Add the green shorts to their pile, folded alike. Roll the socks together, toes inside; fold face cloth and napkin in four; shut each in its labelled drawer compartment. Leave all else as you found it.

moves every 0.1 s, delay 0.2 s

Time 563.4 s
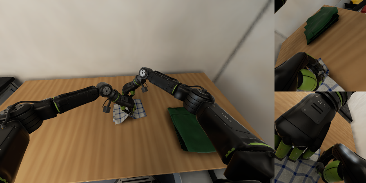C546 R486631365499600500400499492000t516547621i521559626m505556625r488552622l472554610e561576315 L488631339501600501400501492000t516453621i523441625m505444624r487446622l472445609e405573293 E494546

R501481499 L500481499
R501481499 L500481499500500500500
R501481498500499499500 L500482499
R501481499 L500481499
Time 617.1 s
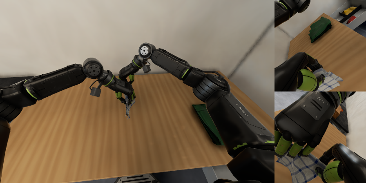C546 R486598359500600500401500489000t516543623i519558626m504557625r487551622l472552609e567562318 L487597332500600500401500489000t516454622i522440625m504440625r488445622l472443609e399557293 E494546

hold
R501499499
R502499499
R502499499
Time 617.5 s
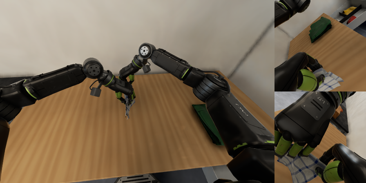C546 R486598359500600500401500489000t516543623i519558626m504557625r487551622l472552609e567562318 L487597332500600500401500489000t516454622i522440625m504440625r488445622l472443609e399556293 E494546

hold
hold
hold
hold
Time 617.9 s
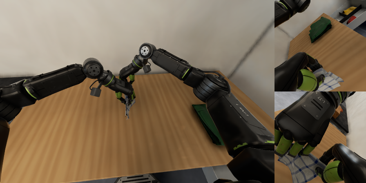C546 R487598359500600500401500489000t516543623i519558626m504557625r487551622l472552609e567562318 L487597332500600500401500489000t516454622i522440625m504440625r488445622l472443609e399556293 E494546

R502496501500501500500 L501496501501501501500
R504493504500502501500 L502493504501502501500
R506489507501504502500 L502490507500504502500
R507488509500505503500 L502487509500505502500
R508487509500505503500 L503485511500505502500
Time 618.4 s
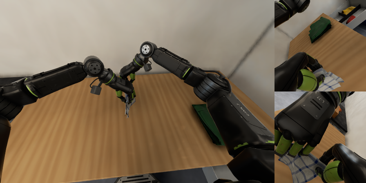C546 R488597361499600500400499491000t516543623i519558626m504557625r487551622l472552609e568561318 L487596334499600500400499492000t516454622i522440625m504440625r488445622l472443609e400556294 E494546

R508486509500505502500 L502486511500505503500
R507485509500505502500 L502487510500505503500
R506486509500505502500 L502486509500505503500
R506488508501505502500 L501487509500504502500
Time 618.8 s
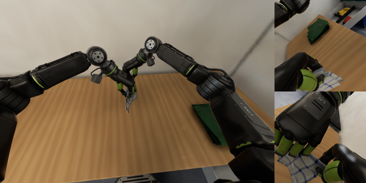C546 R490592365496600500400496498000t516543623i519558626m504557625r487551622l472552609e570560318 L488591338496600500400496499000t516454622i522440625m504440625r488445622l472443609e405553298 E494546

R505490507501504502500 L501489508500504502500
R504492505500503502500 L501492505500503502500
R503494503500502501500 L501494503501502501500
R502496501
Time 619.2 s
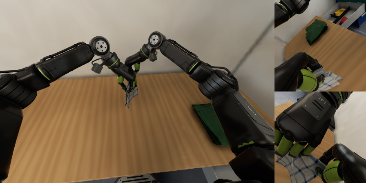C546 R493586370492600501401492506000t515543623i519558626m504557625r487551622l472552609e571558318 L488585343492600500401492506000t516454622i522440625m504440625r488445622l472443609e410549301 E494546

L500498499
L500499499500500500500
hold
R500499498
hold
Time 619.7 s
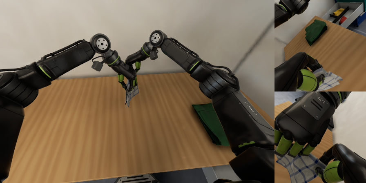C546 R493585370491600501401491507000t515543623i519558626m504557625r487551622l472552609e571557318 L488584343491600501401491507000t516454622i522440625m504440625r488445622l472443609e412549301 E494546

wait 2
B500499497
B500497489
B501494477
B501491464
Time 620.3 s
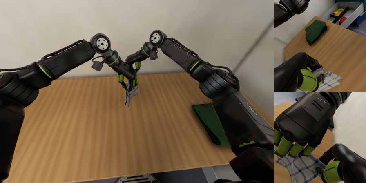C546 R493585370492600501401492507000t515543623i519558626m504557625r487551622l472552609e571557318 L488584343491600501401491507000t516454622i522440625m504440625r488445622l472443609e412549301 E494546

B501487453
B501484444
B502483437
B502482431
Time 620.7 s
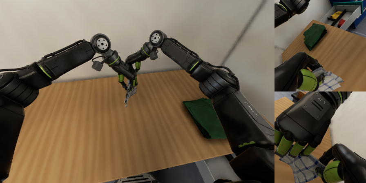C546 R494585370492600501401492507000t515543623i519558626m504557625r487551622l472552609e575557317 L489584344492600501401492507000t516454622i522440625m504440625r488445622l472443609e415549303 E494546

B501480426
B501479425
B501480426
L501498498 B501481428
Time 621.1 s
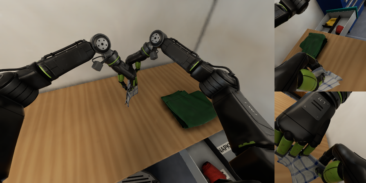C546 R493585370492600501401492507000t515543623i519558626m504557625r487551622l472552609e575557316 L488584343491600501401491507000t516454622i522440625m504440625r488445622l472443609e415549304 E494546

B501482432
B501484440
B501486449
B501488458
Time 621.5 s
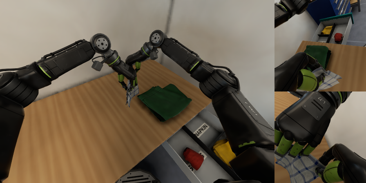C546 R493585370491600501401491507000t515543623i519558626m504557625r487551622l472552609e574557316 L488584343491600501401491507000t516454622i522440625m504440625r488445622l472443609e414548303 E494546

B501492469
B501495481
B501498492
B502499492
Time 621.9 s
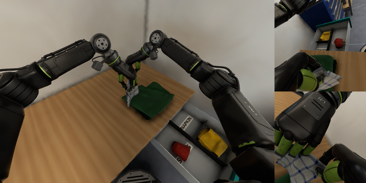C546 R493585370491600501401491507000t515543623i519558626m504557625r487551622l472552609e570557318 L488584343491600501401491507000t516454622i522440625m504440625r488445622l472443609e411548301 E494546

B504498483
B507496470
B509493458
B511491447
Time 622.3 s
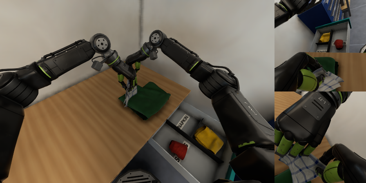C546 R493585370492600501401492507000t515543623i519558626m504557625r487551622l472552609e573557318 L488584344491600501401491507000t516454622i522440625m504440625r488445622l472443609e413549303 E494546

B513491439
B515490433
B516489429
B516488426
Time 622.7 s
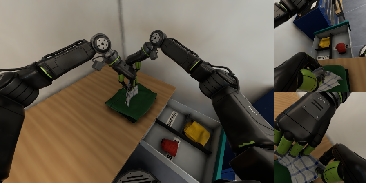C546 R493586370492600501401492507000t515543623i519558626m504557625r487551622l472552609e574557317 L489584344492600501401491507000t516454622i522440625m504440625r488445622l472443609e415549305 E494546

B516488425
B516488426
B515489430
B513490435
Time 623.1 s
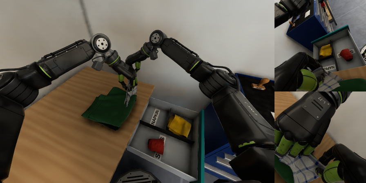C546 R493585370492600501401492507000t515543623i519558626m504557625r487551622l472552609e575557317 L488584343492600501401491507000t516454622i522440625m504440625r488445622l472443609e415549305 E494546

B512491443
B511493452
B508495463
B505496474
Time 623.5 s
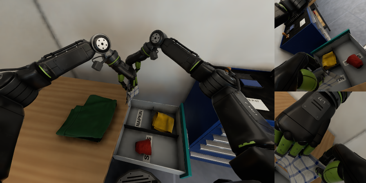C546 R493586370491600501401491507000t515543622i519558626m504557625r487551622l472552609e573557316 L488584343491600501401491507000t517454622i522440625m504440625r488445622l472443609e413548303 E494546

B503498487
hold
hold
hold
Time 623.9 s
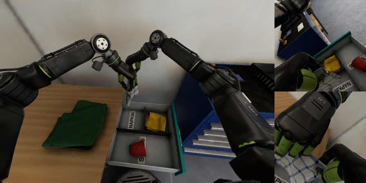C546 R493585370491600501401491507000t515543622i519558626m504557625r487551622l472552609e571557317 L488584343491600501401491507000t517454622i522440625m504440625r488445622l472443609e411548301 E494546

hold
hold
hold
hold
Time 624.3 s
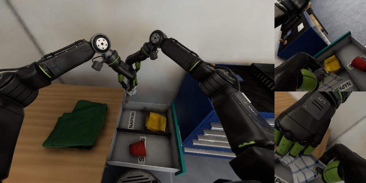C546 R493585370492600501401492507000t515543622i519558626m504557625r487551622l472552609e571557318 L488584343491600501401491507000t517454622i522440625m504440625r488445622l472443609e412549301 E494546

hold
hold
hold
hold
